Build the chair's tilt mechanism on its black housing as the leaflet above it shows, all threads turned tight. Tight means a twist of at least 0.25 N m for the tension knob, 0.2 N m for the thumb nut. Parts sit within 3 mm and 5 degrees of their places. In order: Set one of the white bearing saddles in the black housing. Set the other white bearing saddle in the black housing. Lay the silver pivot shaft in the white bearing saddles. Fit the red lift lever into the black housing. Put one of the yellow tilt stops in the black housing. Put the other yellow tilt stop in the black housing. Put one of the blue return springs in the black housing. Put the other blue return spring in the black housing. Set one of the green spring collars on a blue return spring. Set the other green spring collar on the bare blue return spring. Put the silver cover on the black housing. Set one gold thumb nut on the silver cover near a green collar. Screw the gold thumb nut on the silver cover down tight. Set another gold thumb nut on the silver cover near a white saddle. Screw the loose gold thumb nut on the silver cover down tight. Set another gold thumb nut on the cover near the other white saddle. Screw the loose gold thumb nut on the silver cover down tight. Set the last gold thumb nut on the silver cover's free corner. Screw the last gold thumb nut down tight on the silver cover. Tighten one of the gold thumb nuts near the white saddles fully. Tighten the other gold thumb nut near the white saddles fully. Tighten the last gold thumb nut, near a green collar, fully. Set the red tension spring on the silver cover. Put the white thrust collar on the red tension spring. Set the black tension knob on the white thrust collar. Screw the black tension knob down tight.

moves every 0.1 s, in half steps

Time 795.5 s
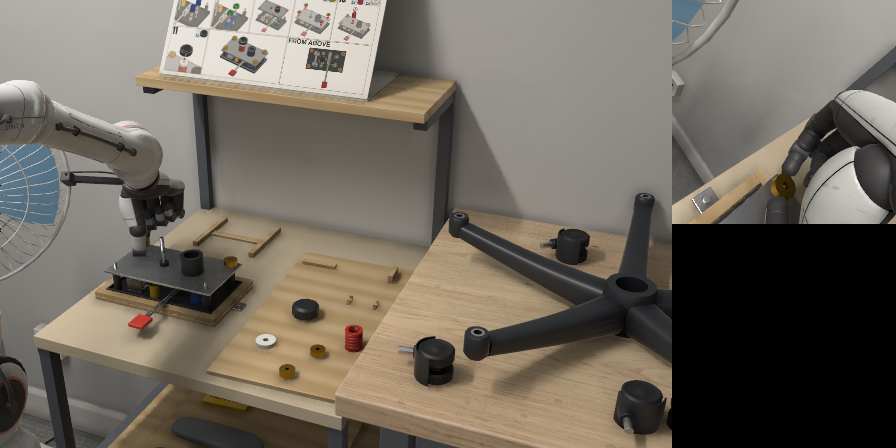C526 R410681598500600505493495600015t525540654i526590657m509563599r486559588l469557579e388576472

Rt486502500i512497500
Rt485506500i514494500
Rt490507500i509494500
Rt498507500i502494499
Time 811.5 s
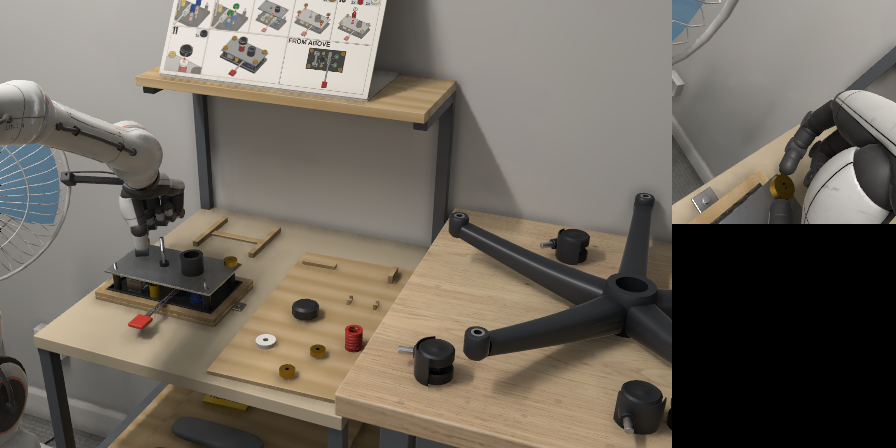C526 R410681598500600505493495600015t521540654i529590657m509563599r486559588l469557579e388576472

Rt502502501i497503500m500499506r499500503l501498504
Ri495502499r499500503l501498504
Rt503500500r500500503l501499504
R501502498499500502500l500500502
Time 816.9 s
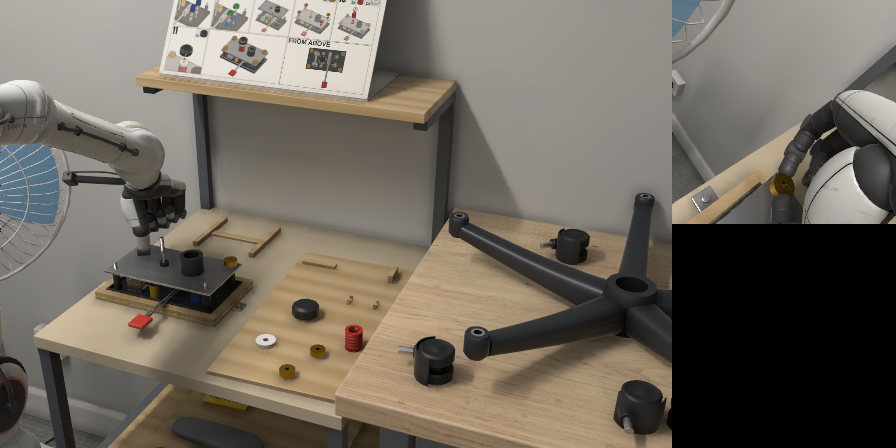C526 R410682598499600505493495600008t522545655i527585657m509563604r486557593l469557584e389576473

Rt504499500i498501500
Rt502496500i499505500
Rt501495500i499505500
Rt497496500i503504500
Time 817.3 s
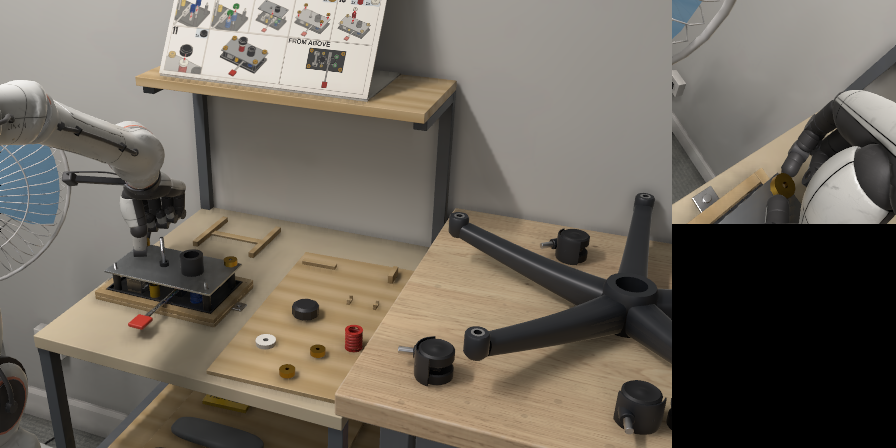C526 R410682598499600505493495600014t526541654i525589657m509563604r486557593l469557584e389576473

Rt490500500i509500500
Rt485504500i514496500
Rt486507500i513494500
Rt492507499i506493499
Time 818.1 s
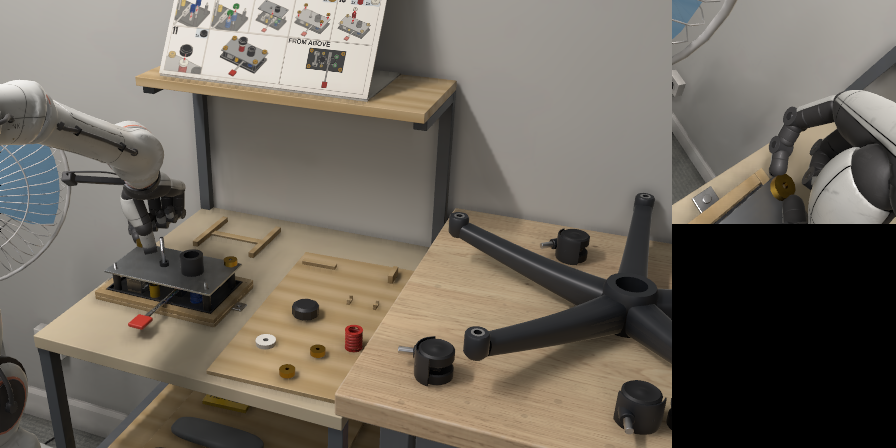C526 R410682598499600505493495600000t510550654i539580656m509563604r486557593l469557584e389576473

Rt505502499i496497498
Rt507501498i495498498
Rt508501498i494498498
Rt509502498i494498498
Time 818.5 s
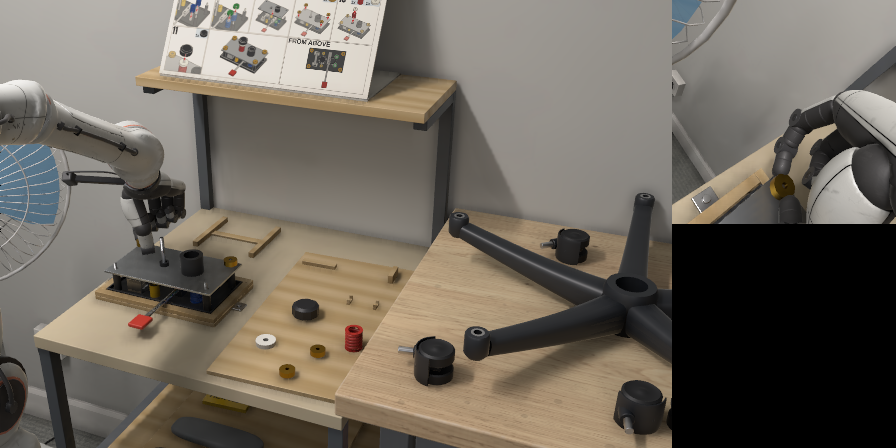C526 R410682598500600505493495600004t515547654i534583657m509563604r486557593l469557584e389576473

Rt509503498i493497498
Rt509504498i494497498
Rt508505498
Rt505499500i498501500
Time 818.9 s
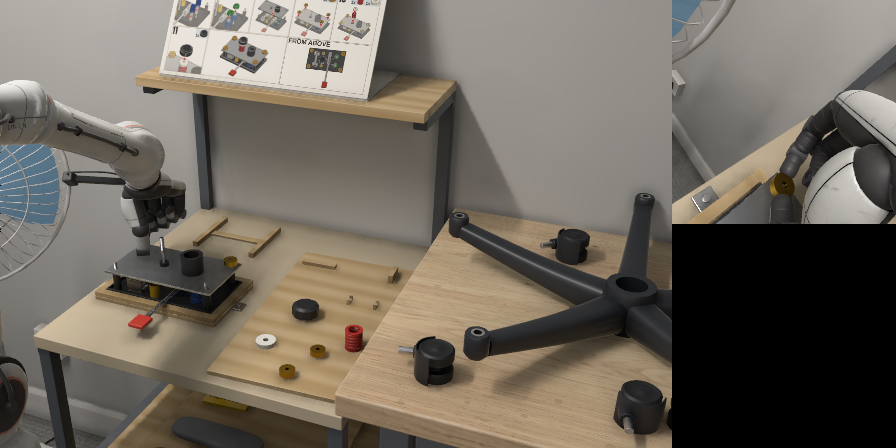C526 R410682598499600505493495600008t523544654i526585657m509563604r486557593l469557584e389576473

Rt503497500i499503500
Rt502495500i499505500
Rt499496500i501504500
Rt492499500i506502500
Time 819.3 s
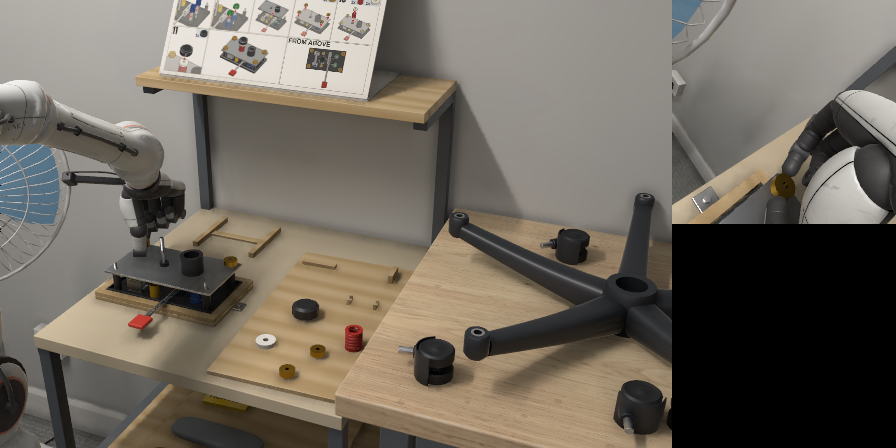C526 R410682598499600505493495600015t526540654i525590657m509563604r486557593l469557584e389576473

Rt486503500i512498500
Rt485506500i514494500
Rt490507500i509493500
Rt497507499i502493499
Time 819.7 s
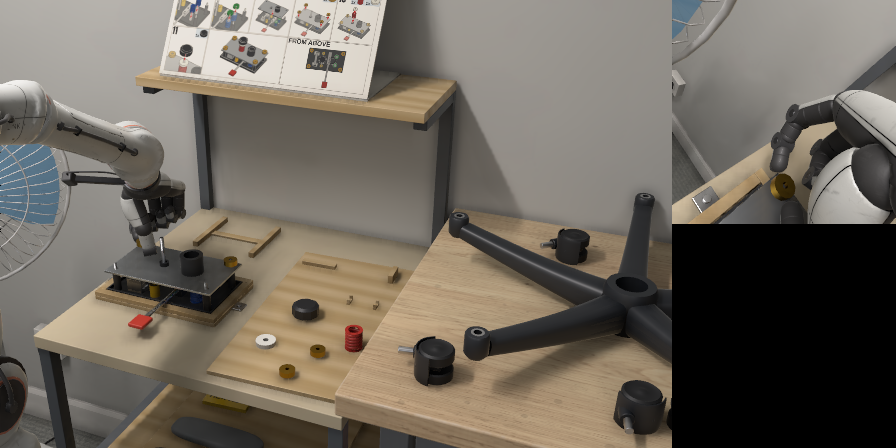C526 R410682598499600505493495600007t509545655i541585657m509563604r486557593l469557584e389576473

Rt503507499i497493498
Rt505507499i495493498
Rt505504499i496496498
Rt505503499
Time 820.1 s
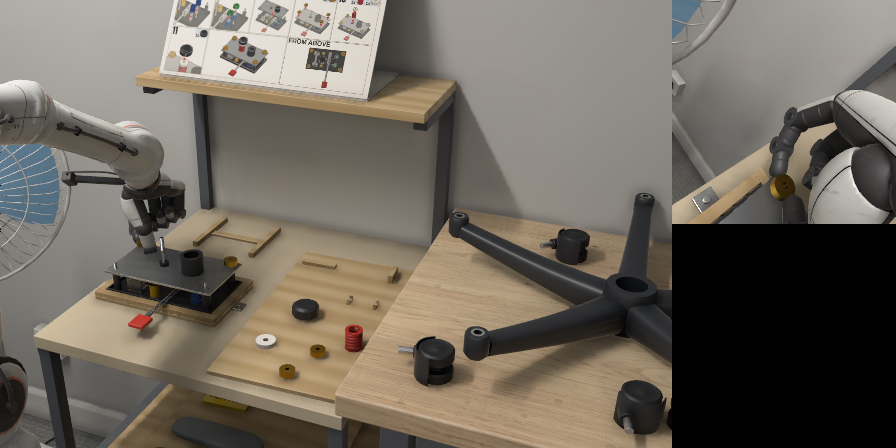C526 R410682598499600505493495600000t511550654i538580657m509563604r486557593l469557584e389576473

Rt506502499i496497498
Rt508501499i495498498
Rt509501499i494498498
Rt510502498i494498497
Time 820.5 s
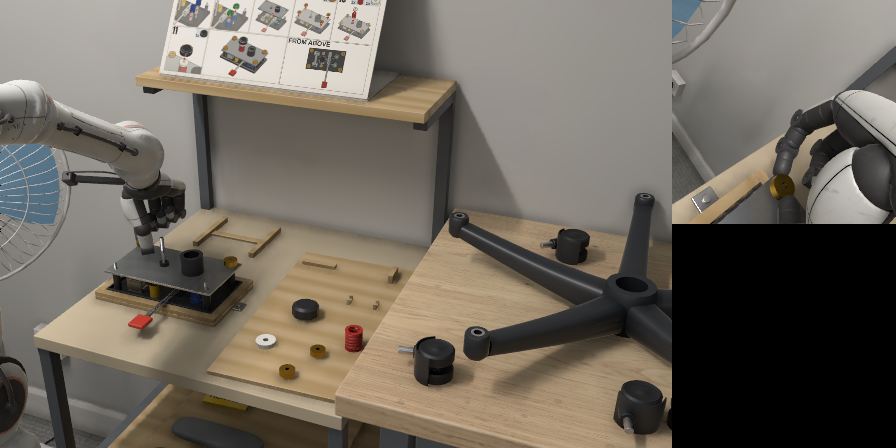C526 R410682598500600505493495600005t516547655i533583657m509563604r486557593l469557584e389576473

Rt510503498i494497498
Rt509504498i495496498
Rt507505498
Rt503499500i498502500
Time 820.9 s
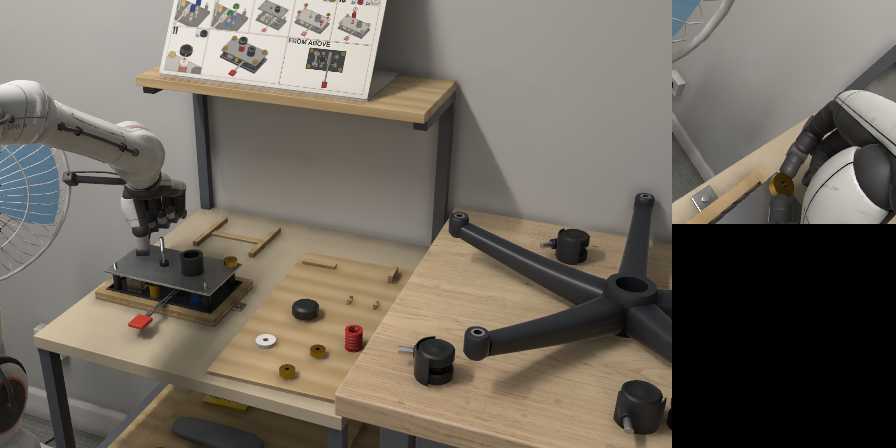C526 R410682598499600505493495600009t524544655i526585657m509563604r486557593l469557584e389576473

Rt502496500i499505500
Rt501496500i499505500
Rt496497500i504503500
Rt489501500i511499500
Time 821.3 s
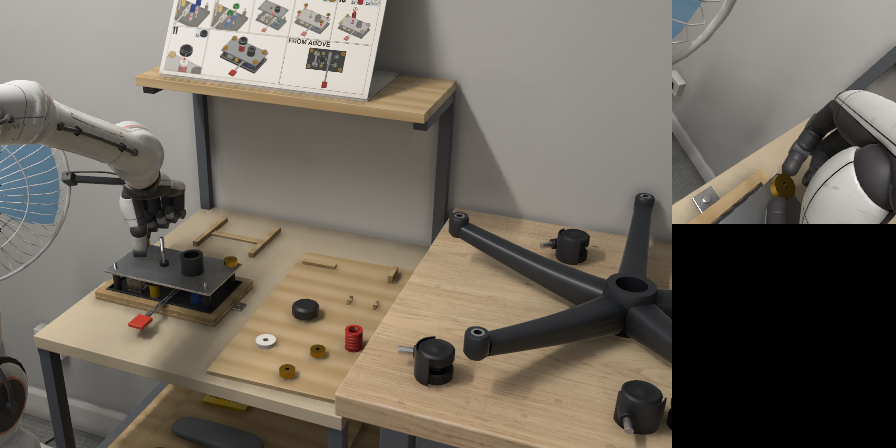C526 R410682598499600505493495600015t524540655i526590657m509563604r486557593l469557584e389576473

Rt484505500i514495500
Rt487506500i512494500
Rt495506499i505494499
Rt502507499i499493498
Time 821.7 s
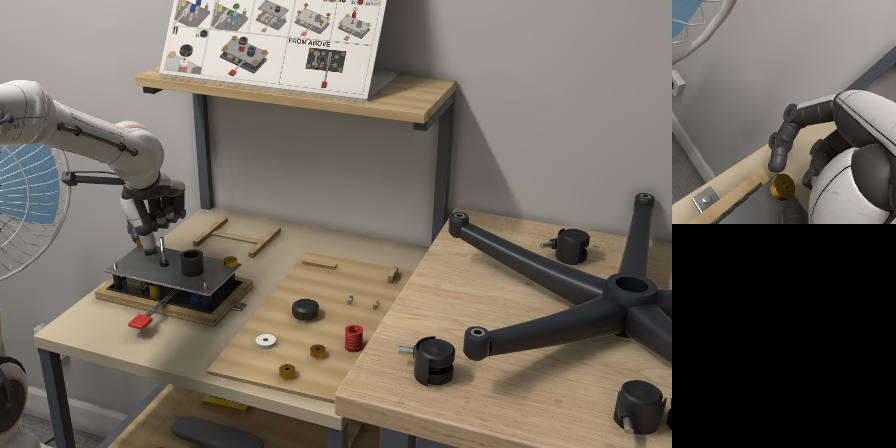C526 R410682598499600505493495600006t508546654i542584657m509563604r486557593l469557584e389576473

Rt505508499i495492498
Rt505506499
Rt505504499i496496498
Rt506503499i496497498
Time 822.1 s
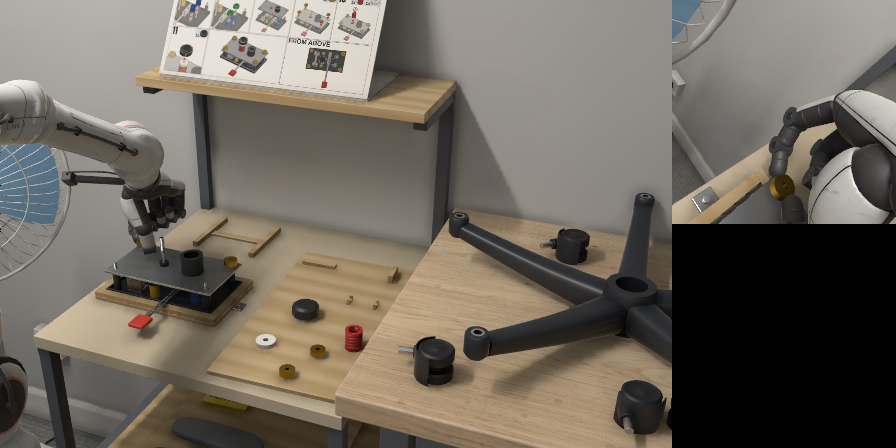C526 R410682598499600505493495600001t511550654i538580657m509563604r486557593l469557584e389576473

Rt507502499i495498498
Rt509501498i494498498
Rt509502498i493498498
Rt510503498i493497498
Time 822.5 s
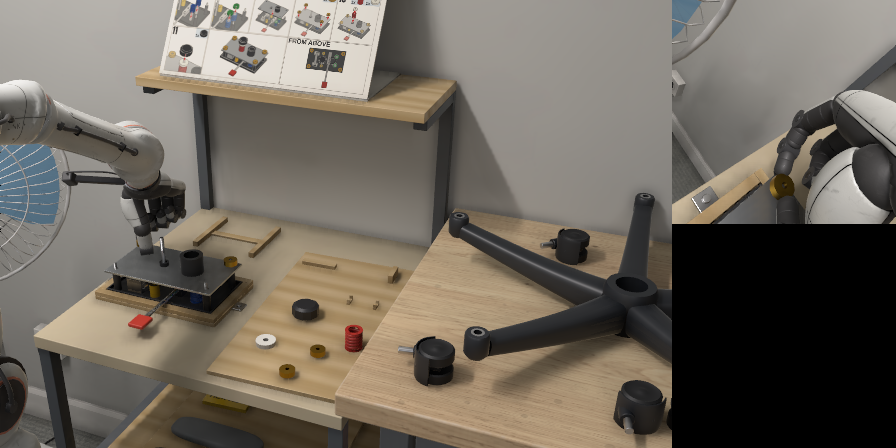C526 R410682598500600505493495600007t517545655i532584657m509563604r486557593l469557584e389576473

Rt509504498i494496498
Rt508505498
Rt504500500i498501500
Rt503497500i499504500
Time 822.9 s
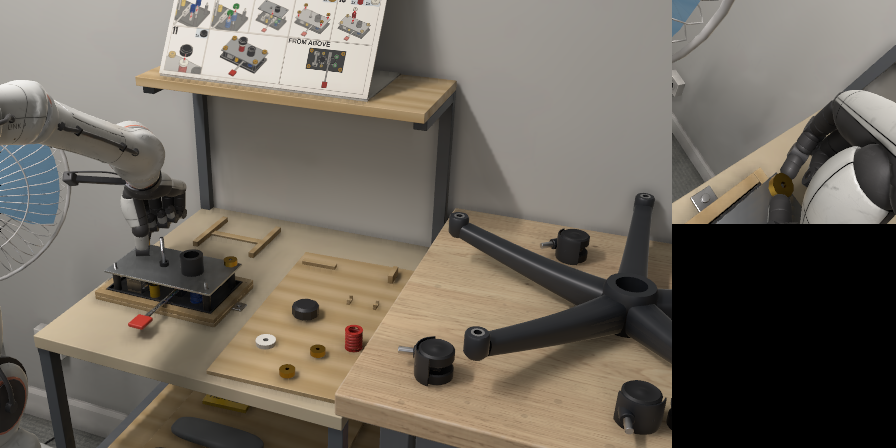C526 R410682598499600505493495600010t524543655i525585657m509563604r486557593l469557584e389576473

Rt502496500i499505500
Rt498497499i502504499
Rt491499500i508501500
Rt485503500i513497500
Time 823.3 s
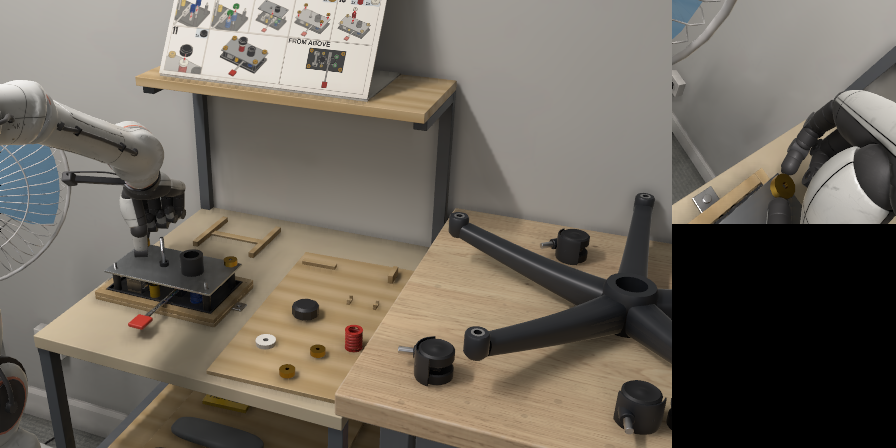C526 R410682598499600505493495600016t522540654i528590657m509563604r486557593l469557584e389576473

Rt486506500i514494500
Rt492507499i508493499
Rt499507499i501493499
Rt504508499i496493498
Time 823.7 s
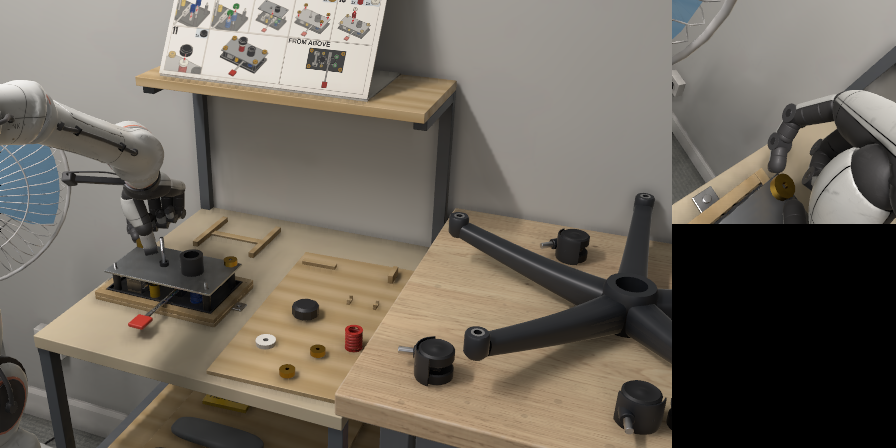C526 R410682598499600505493495600004t509547654i541582656m509563604r486557593l469557584e389576473

Rt505507499i495493498
Rt505504500i496495499
Rt506503499i496496498
Rt507502499i495497498
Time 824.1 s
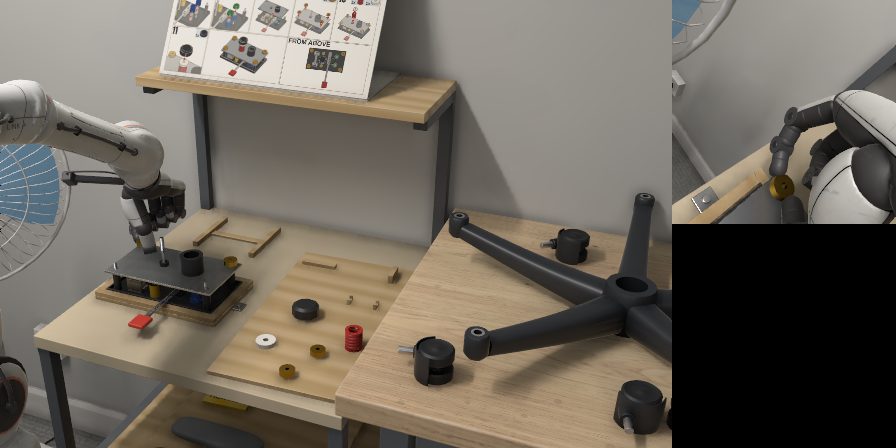C526 R410682598500600505493495600002t511549655i538581657m509563604r486557593l469557584e389576473

Rt508502498i494497497
Rt509502498i493497497
Rt510503498i493497497
Rt510504498i494496498
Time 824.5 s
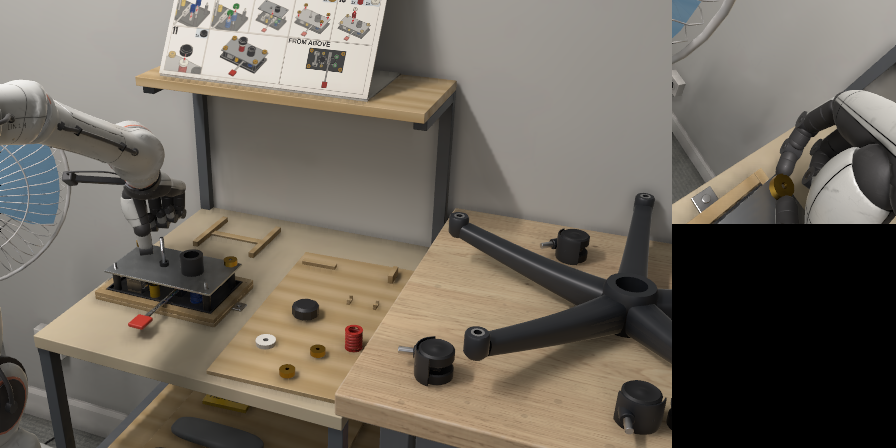C526 R410682599499600505493495600007t518545655i530585657m509563604r486557593l469557584e389576473

Rt508505498
Rt506505498
Rt503498500i499502500
Rt502495500i498505500
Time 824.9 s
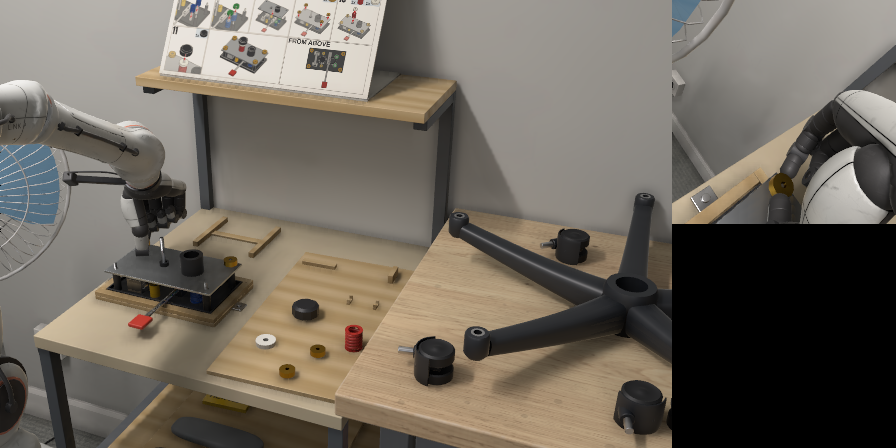C526 R410682598499600505493495600009t525544655i526586657m509563604r486557593l469557584e389576473

Rt500495500i499505500
Rt494498500i505502500
Rt488502500i512498500
Rt485505500i515495500
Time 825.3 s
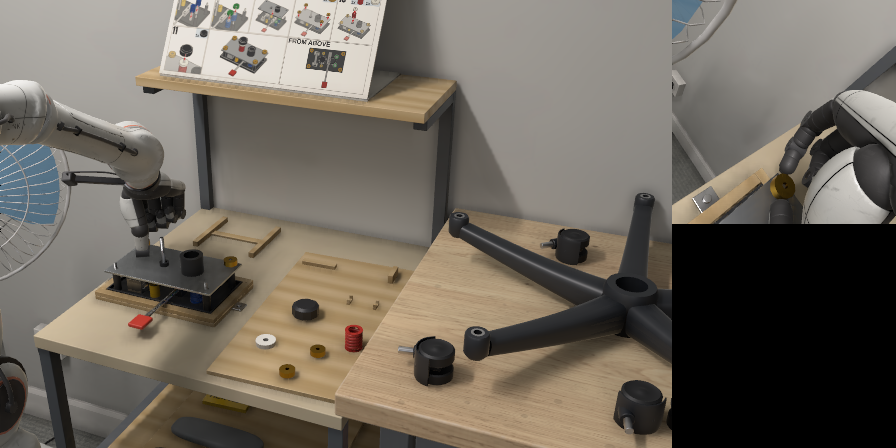C526 R410682598499600505493495600015t519540655i531590657m509563604r486557593l469557584e389576473

Rt489507499i511494499
Rt495507499i503494499
Rt502507499i497493498
Rt505507499i495492498
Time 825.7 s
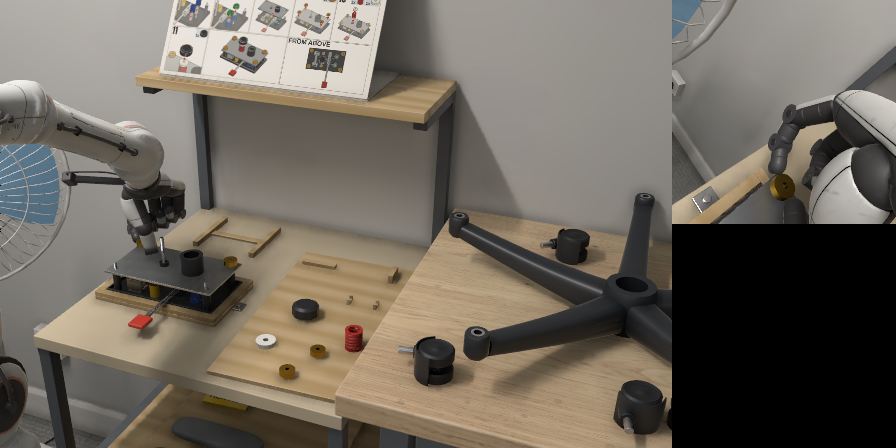C526 R410682598499600505493495600002t509549654i540582656m509563604r486557593l469557584e389576473

Rt505505500
Rt505503499i496496498
Rt506502499i495497498
Rt507501499i494498498
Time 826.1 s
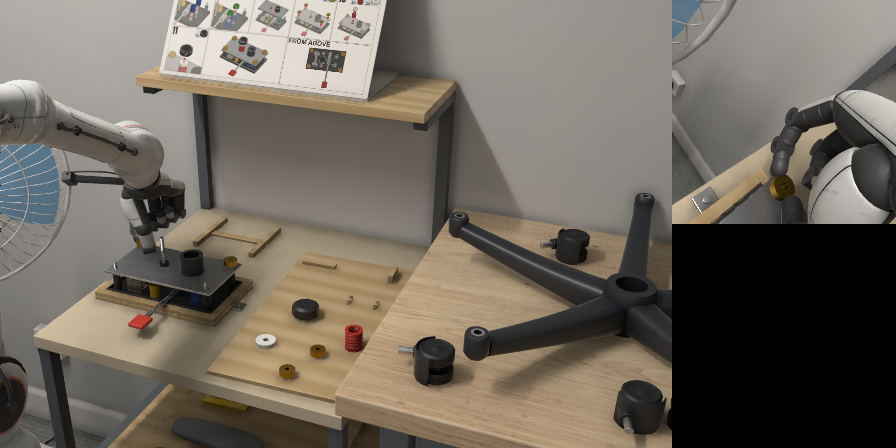C526 R410682598500600505493495600002t512549654i537582657m509563604r486557593l469557584e389576473

Rt509502498i494497497
Rt510502498i494497497
Rt509503498i494496498
Rt508504498i495496498
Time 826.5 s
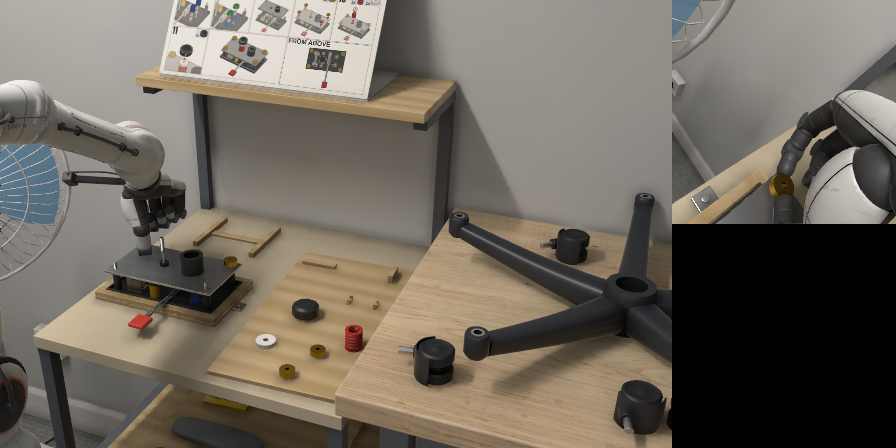C526 R410682598500600505493495600007t521545654i529585657m509563604r486557593l469557584e389576473

Rt507505498
Rt504499500i498502500
Rt502496500i499505500
Rt501495500i499505500
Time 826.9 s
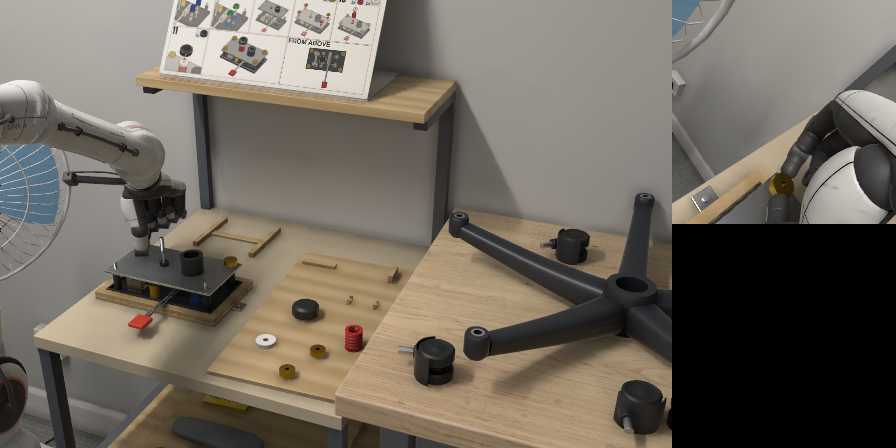C526 R410682598499600505493495600011t526543654i525587657m509563604r486557593l469557584e389576473

Rt497496500i503503500
Rt490500500i509500500
Rt485504500i514496500
Rt486507500i513494500
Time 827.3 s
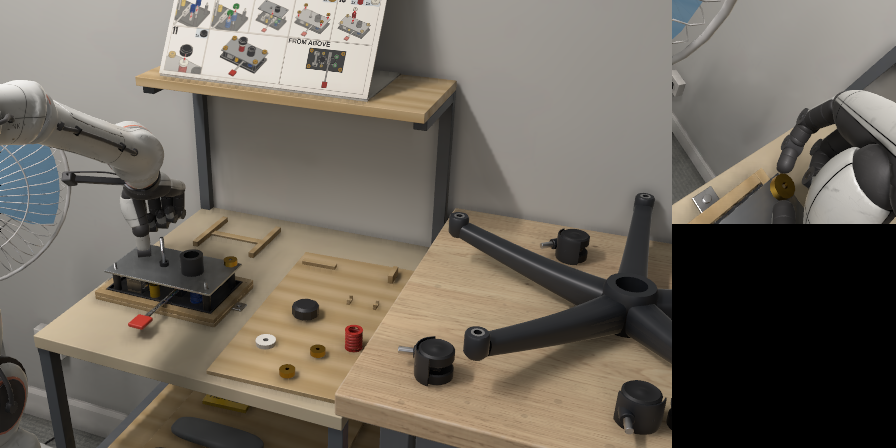C526 R410682598499600505493495600014t516541654i535589657m509563604r486557593l469557584e389576473

Rt492507499i506494499
Rt500507499i499493498
Rt505508499i496492498
Rt506506500i496494499
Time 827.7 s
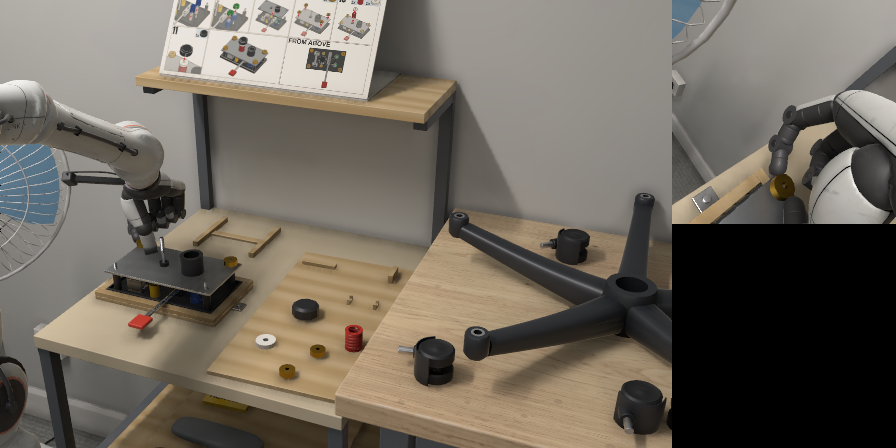C526 R410682598499600505493495600000t510550654i539580656m509563604r486557593l469557584e389576473

Rt505503500
Rt505502499i496497498
Rt507501499i495498498
Rt508501498i494498497
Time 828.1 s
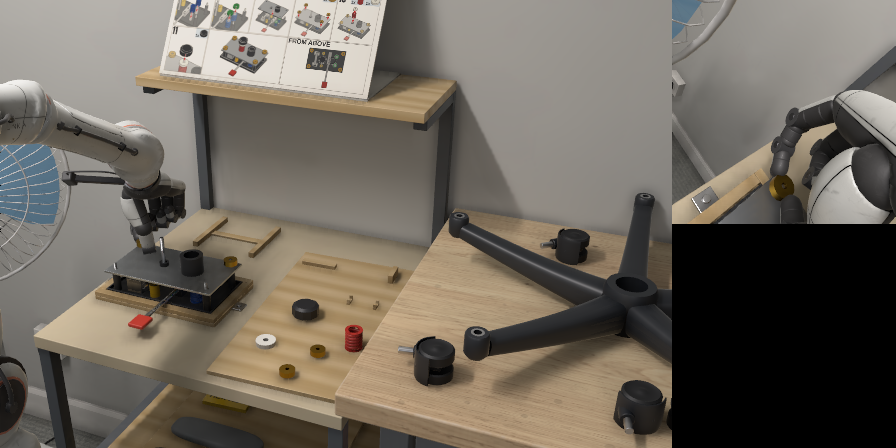C526 R410682598499600505493495600002t513549655i536582657m509563604r486557593l469557584e389576473

Rt509502498i493498498
Rt509503498i493497498
Rt509504498i494497498
Rt508505498
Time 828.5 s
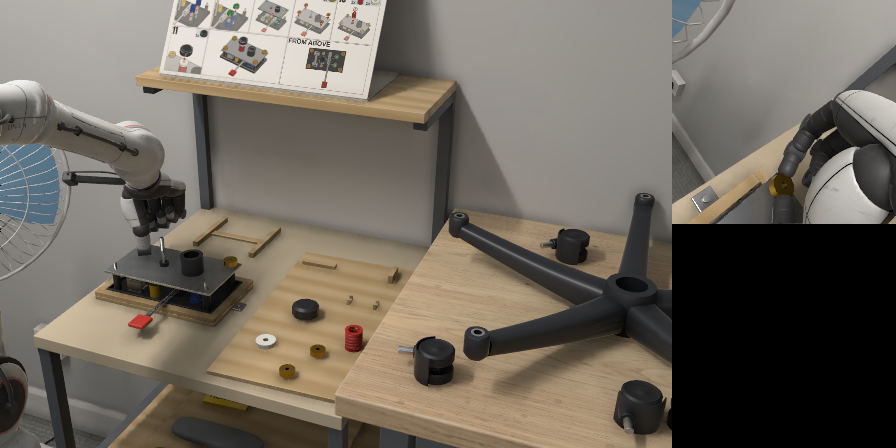C526 R410682598499600505493495600008t521545654i527585657m509563604r486557593l469557584e389576473

Rt505499500i498501500
Rt503497500i499503500
Rt502495500i499505500
Rt499496500i501504500
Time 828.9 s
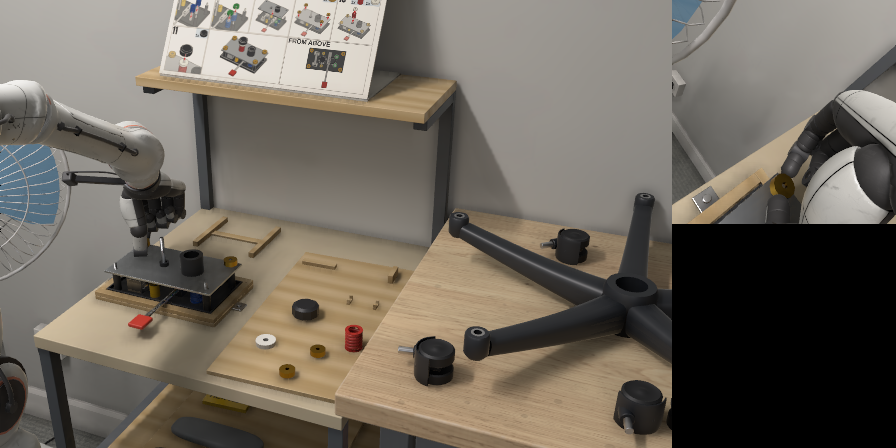C526 R410682598499600505493495600013t526541654i525588657m509563604r486557593l469557584e389576473

Rt492499500i506502500
Rt486503500i512498500
Rt485506500i514494500
Rt490506500i509493500
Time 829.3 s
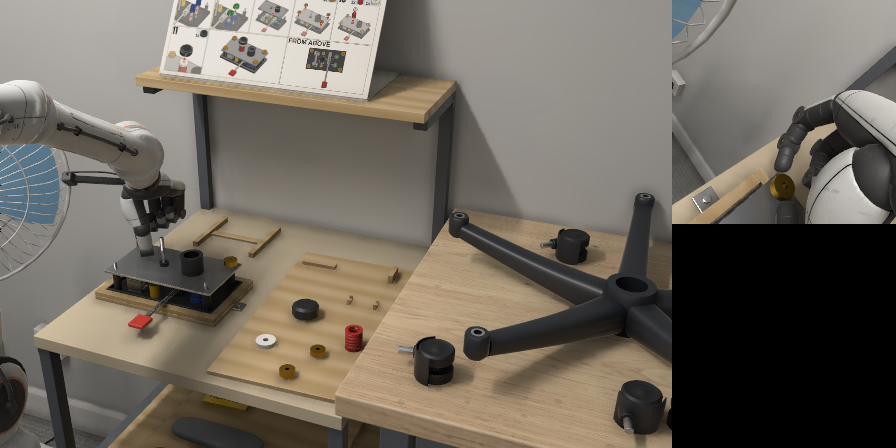C526 R410682598499600505493495600011t512543655i538588657m509563604r486557593l469557584e389576473

Rt497507499i502493499
Rt503508499i497493498
Rt505508499i495493498
Rt505504500
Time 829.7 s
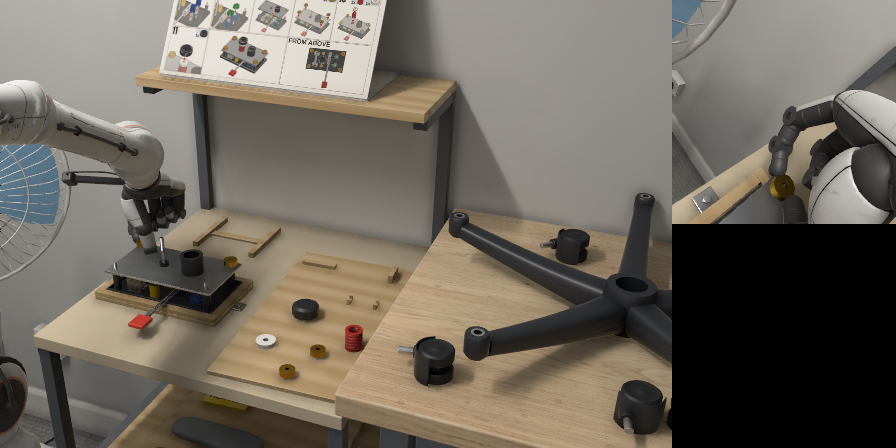C526 R410682598499600505493495600000t510550654i539580656m509563604r486557593l469557584e389576473

Rt505502499i496497498
Rt507501499i496497498
Rt508501499i495498498
Rt509502498i494498498
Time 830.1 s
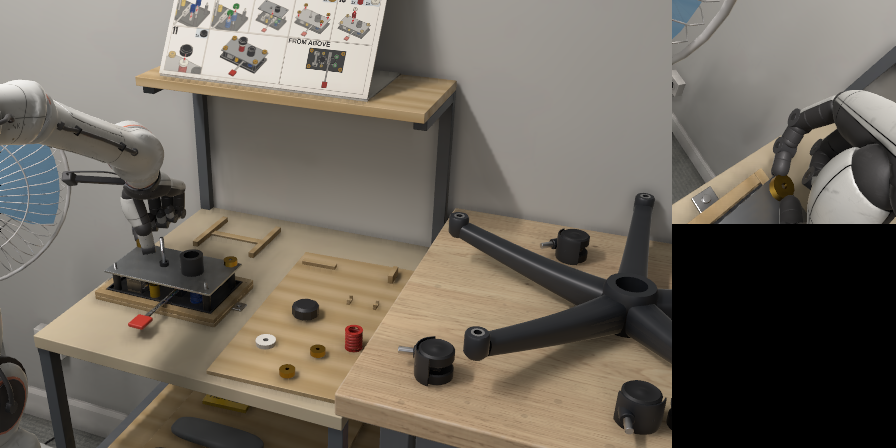C526 R410682598500600505493495600003t514548655i535582657m509563604r486557593l469557584e389576473

Rt509502498i493498498
Rt510503498i494497498
Rt509504498i496496498
Rt507505498
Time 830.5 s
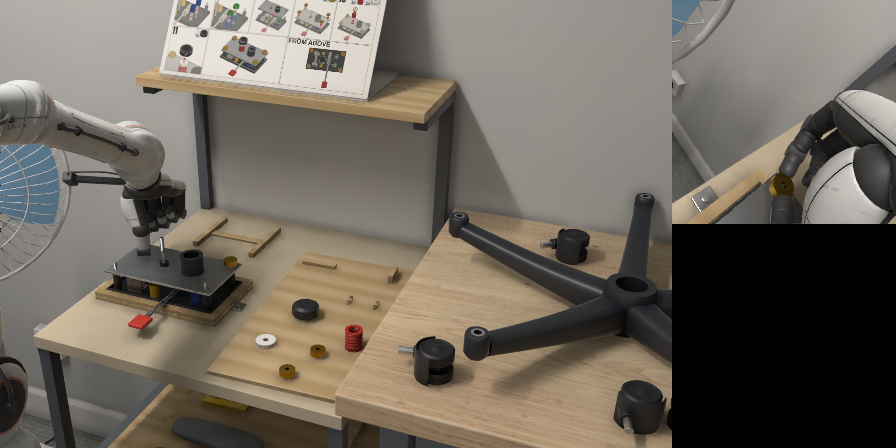C526 R410682598499600505493495600008t523544655i527585657m509563604r486557593l469557584e389576473

Rt503499500i498502500
Rt502496500i498505500
Rt501496500i499505500
Rt496497500i504503500
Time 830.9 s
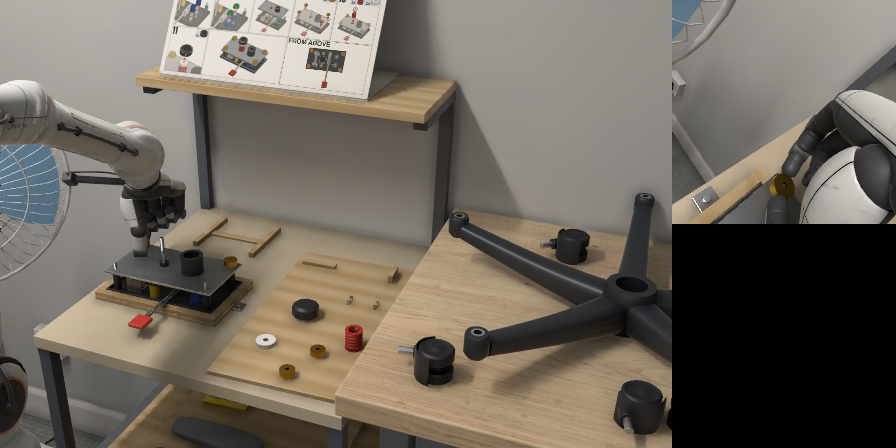C526 R410682598499600505493495600014t525541655i525589657m509563604r486557593l469557584e389576473

Rt489501500i511499500
Rt485505500i515495500
Rt487506499i512494499
Rt494507499i504494499
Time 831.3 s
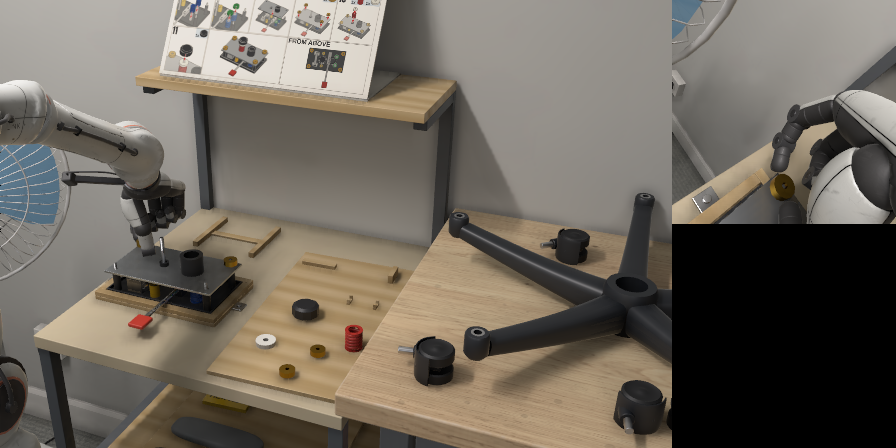C526 R410682598499600505493495600009t510544654i540586657m509563604r486557593l469557584e389576473

Rt501507499i498493498
Rt505508499i495492498
Rt506505500
Ri496496499
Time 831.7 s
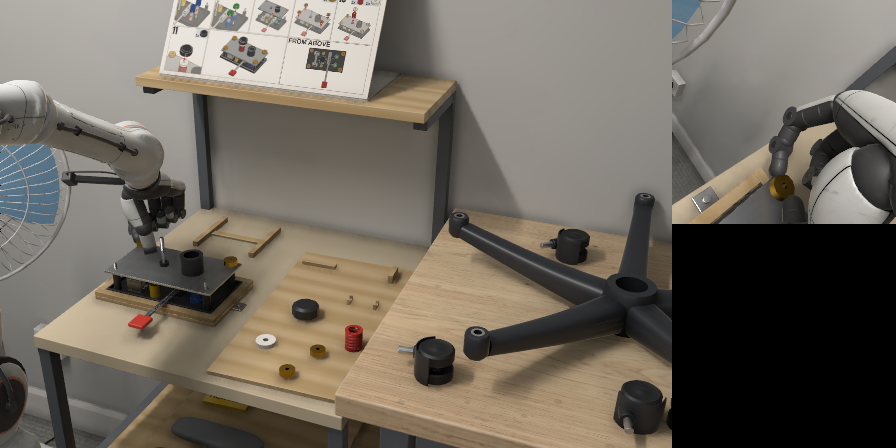C526 R410682598499600505493495600000t511550654i539580656m509563604r486557593l469557584e389576473

Rt506502499i496497498
Rt507502498i495498498
Rt509501498i494498497
Rt509502498i493498498
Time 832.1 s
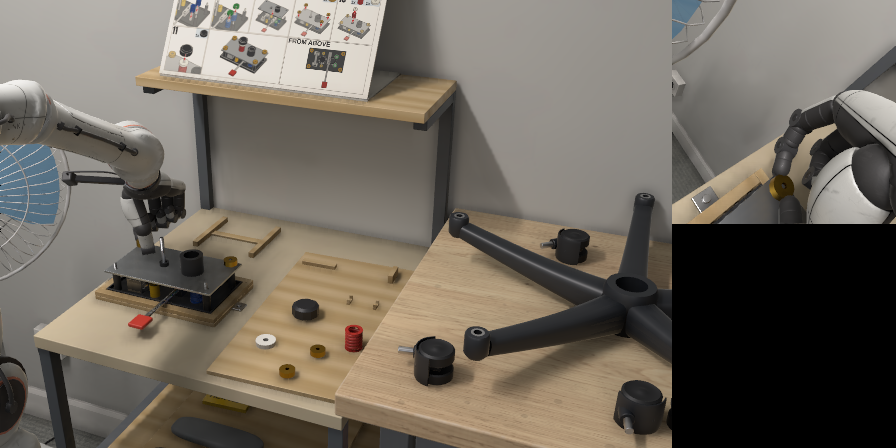C526 R410682598500600505493495600005t515547654i534583657m509563604r486557593l469557584e389576473

Rt510503498i494497498
Rt509504498i494496498
Rt508505498
Rt505499500i498501500
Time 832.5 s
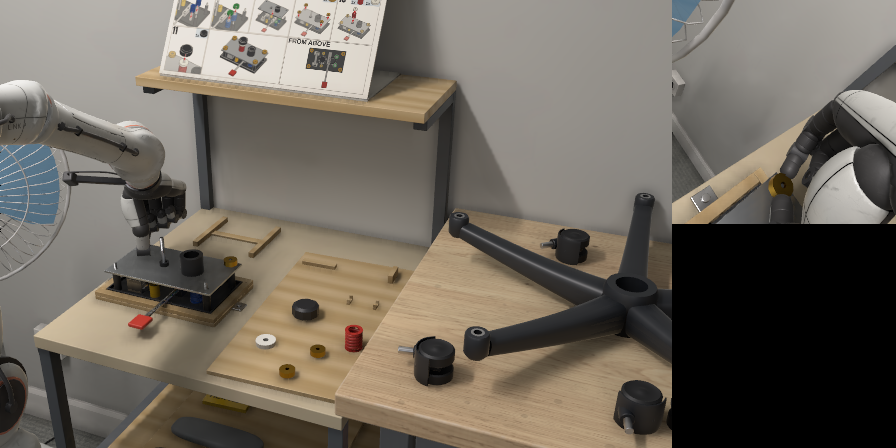C526 R410682598499600505493495600009t523544654i525585657m509563604r486557593l469557584e389576473

Rt503497500i499504500
Rt502496500i499505500
Rt498497500i502504500
Rt491499500i508501500
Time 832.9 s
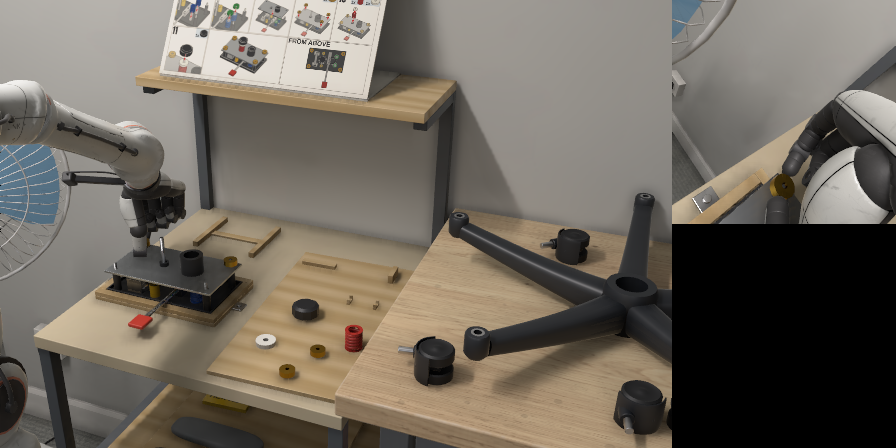C526 R410682598499600505493495600015t525540654i525590657m509563604r486557593l469557584e389576473

Rt485503500i513497500
Rt485506500i513494500
Rt492507500i508493500
Rt499507499i501493499
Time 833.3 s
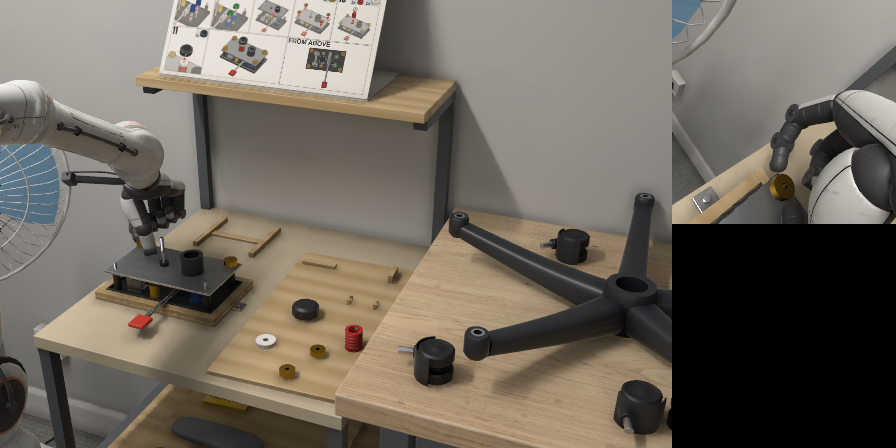C526 R410682598499600505493495600007t508545655i541585657m509563604r486557593l469557584e389576473

Rt504508499i496493498
Rt505507499i495493498
Rt505504499i496495498
Rt506503499i496496498
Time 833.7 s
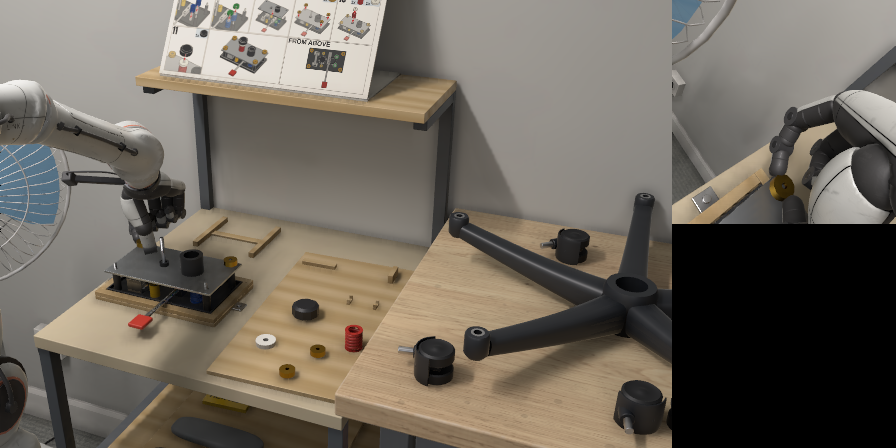C526 R410682598500600505493495600001t510550655i538581657m509563604r486557593l469557584e389576473

Rt507502498i495497497
Rt508502498i494497497
Rt510502498i494497497
Rt510503498i494497497
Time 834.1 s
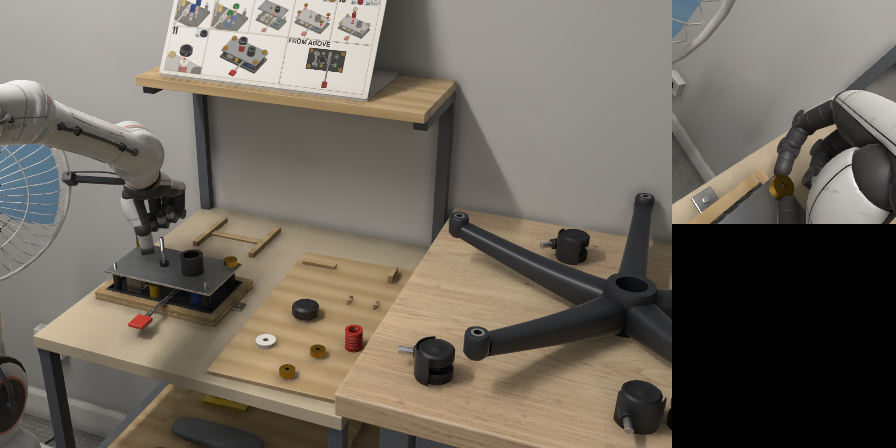C526 R410682599499600505493495600006t516546654i532584657m509563604r486557593l469557584e389576473

Rt509504498i494496498
Rt508505498
Rt507505498i498495498
Rt504498500i499502500
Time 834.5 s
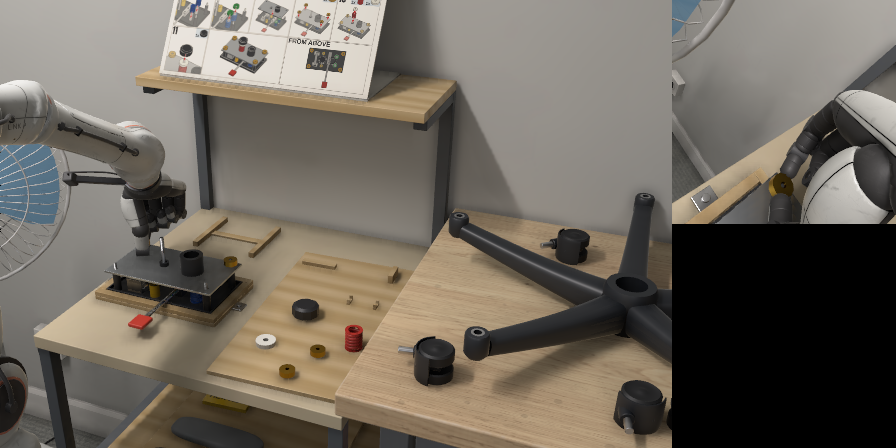C526 R410682598499600505493495600008t524544655i526585657m509563604r486557593l469557584e389576473

Rt502495500i499505500
Rt500495500i500505500
R498498499t493497500i505502500
Rt487502500i512498500
